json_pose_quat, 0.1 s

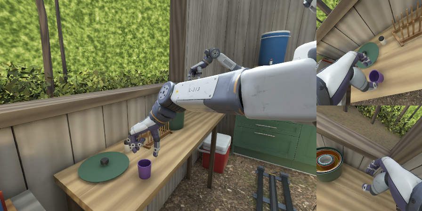R 631 -263 286, 1 26 -97, 100 0 1, 38, tips 15 21 125, 24 73 126, 6 73 125, -10 41 66, -21 39 60. L 525 429 91, 0 0 -100, -99 -17 0, 60, tips 15 -10 125, 24 -84 126, 6 -84 125, -10 -40 66, -21 -39 60. Base. Camera 226 785 362, 55 -80 -24, -82 -57 0
{"right": {"position": [0.631, -0.263, 0.286], "rotation": [0.090, -0.701, -0.701, -0.094], "gripper": 0.038, "thumb": [0.015, 0.021, 0.125], "index": [0.024, 0.073, 0.126], "middle": [0.006, 0.073, 0.125], "ring": [-0.010, 0.041, 0.066], "little": [-0.021, 0.039, 0.060]}, "left": {"position": [0.525, 0.429, 0.091], "rotation": [0.001, 0.764, -0.645, 0.001], "gripper": 0.060, "thumb": [0.015, -0.010, 0.125], "index": [0.024, -0.084, 0.126], "middle": [0.006, -0.084, 0.125], "ring": [-0.010, -0.040, 0.066], "little": [-0.021, -0.039, 0.060]}, "base": [0.000, 0.000, 0.000]}

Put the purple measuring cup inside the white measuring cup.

{"right": {"index": [0.023, 0.073, 0.126], "middle": [0.006, 0.073, 0.126]}, "left": {"position": [0.521, 0.440, 0.087], "rotation": [0.000, 0.764, -0.645, 0.000], "thumb": [0.015, -0.009, 0.125], "index": [0.023, -0.084, 0.126], "middle": [0.006, -0.085, 0.125], "ring": [-0.010, -0.041, 0.066], "little": [-0.021, -0.039, 0.059]}}
